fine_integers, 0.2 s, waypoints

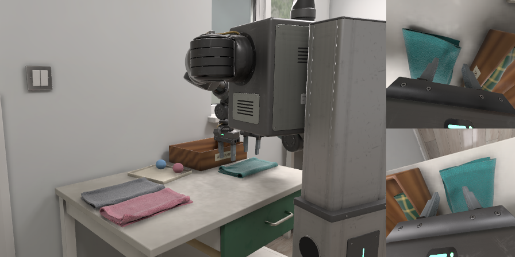R 626 -255 65, 3 1 -100, -95 -32 -3, 56. L 570 -87 66, 5 -8 -100, 95 32 2, 56. Base. Camera -635 638 410, 90 -42 -15, -42 -91 0
62641,-25492,6522,-25297,18220,-275,5611,56999,-8714,6624,17812,24786,-571,5645,0,0,0

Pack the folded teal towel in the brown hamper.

62667,-25463,4296,-25909,18661,608,5611,56914,-8688,4201,18053,25224,-1570,5645,2,0,1
